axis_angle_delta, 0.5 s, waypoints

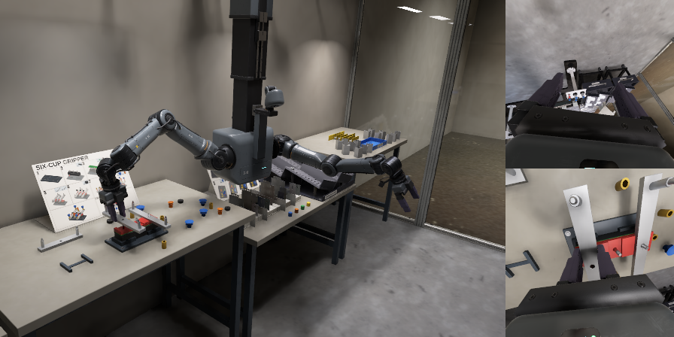R 86 -775 963, -1 16 -99, -12 98 16, 30. L 807 307 978, 43 37 -83, -9 93 36, 94. Base. Camera 1464 -1425 1658, -67 68 -31, 70 71 5

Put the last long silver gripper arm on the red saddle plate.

right position: -0.1 -0.1 -0.6; rotation: -0.24 0.67 -0.70 0.3; gripper: 0.0
left position: 0.0 0.0 -0.1
base: 0.0 0.0 0.0
